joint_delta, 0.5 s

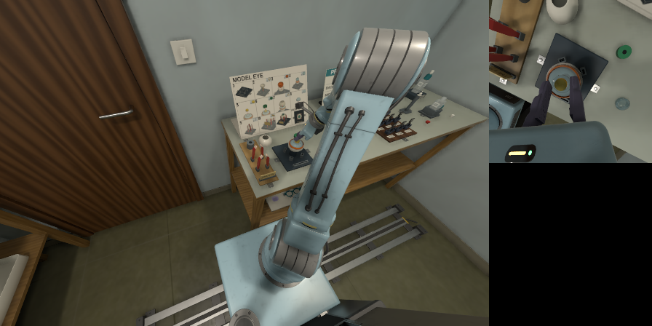R joints 41 22 -5 112 -125 -59 -95, 444 -260 124, 36 29 -89, 62 -78 -1, 30. Torso joints 460. Base. Camera 11 158 601, 59 -22 -78, -35 -94 0

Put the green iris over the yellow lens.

R546571515392624505535516 B500500500
